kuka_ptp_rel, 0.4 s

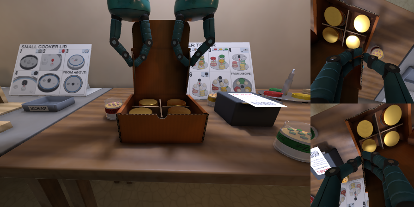R joints 109 45 -74 83 103 -96 -12, 504 -76 178, -2 0 -100, 27 96 -1, 0, tips 0 -7 144, 12 6 146, -12 8 146. L joints 123 46 -95 84 -63 82 165, 500 66 177, 0 -1 -100, -27 96 -1, 0, tips 0 7 145, 12 -6 146, -12 -6 146. Torso joints 468. Base. Head 2 21. Camera 201 3 176, 93 3 -36, 3 -100 0

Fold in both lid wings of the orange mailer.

R: PTP_REL {A1 -0.67, A2 0.67, A3 0.86, A4 0.44, A5 -0.25, A6 -0.59, A7 -7.15}
R: GRIP(0.6)
R: SET_thumb({thumb_x 0.0, thumb_y -5.9, thumb_z 5.8})
R: SET_index({index_x 0.0, index_y 5.8, index_z 4.4})
R: SET_middle({middle_x 0.0, middle_y 6.1, middle_z 4.1})
L: PTP_REL {A1 -0.78, A2 0.89, A3 0.95, A4 0.66, A5 -0.74, A6 0.53, A7 -6.90}
L: SET_thumb({thumb_x 0.0, thumb_y 6.2, thumb_z 6.4})
L: SET_index({index_x 0.0, index_y -5.2, index_z 4.4})
L: SET_middle({middle_x 0.0, middle_y -4.4, middle_z 3.8})
